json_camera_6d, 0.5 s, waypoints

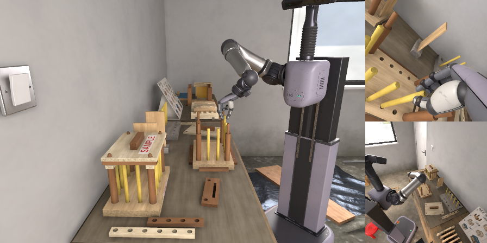R 192 -21 1073, 2 96 29, -95 -8 30, 6, tips 13 29 104, 20 47 106, 5 48 106, -8 35 53. Base. Camera 483, -2 -96 -28
{"arm": {"position": [0.192, -0.021, 1.073], "rotation": [-0.306, 0.283, -0.909, -0.952, -0.075, 0.297], "gripper": 0.006, "thumb": [0.013, 0.029, 0.104], "index": [0.020, 0.047, 0.106], "middle": [0.005, 0.048, 0.106], "ring": [-0.008, 0.035, 0.053]}, "base": [0.000, 0.000, 0.000]}

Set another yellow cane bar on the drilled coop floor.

{"arm": {"position": [0.193, -0.019, 1.072], "rotation": [-0.306, 0.303, -0.903, -0.952, -0.093, 0.291], "gripper": 0.000, "thumb": [0.013, 0.032, 0.104], "index": [0.019, 0.046, 0.105], "middle": [0.005, 0.046, 0.105], "ring": [-0.008, 0.034, 0.053]}, "base": [0.000, 0.000, 0.000]}
